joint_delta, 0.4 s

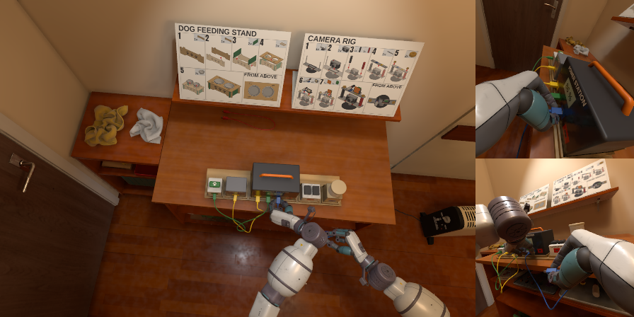R joints 78 63 -57 106 10 -13 104, 836 -238 813, 43 69 -58, 88 -19 43, 0, tips 22 42 153, 24 69 155, 9 56 79. L joints 99 -2 -58 58 -3 -92 146, 1028 -65 809, 72 -16 -67, -10 -99 12, 1, tips 17 -44 152, 24 -75 154, 9 -56 79. Torso joints 291. Base. Camera 728 194 2181, 37 -8 -93, -19 -98 1

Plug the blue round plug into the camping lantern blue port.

R500500500499500501500500t502512497i502487496m500500500 L500508488512503504493499t508475491i505527489m500501501 B500500500
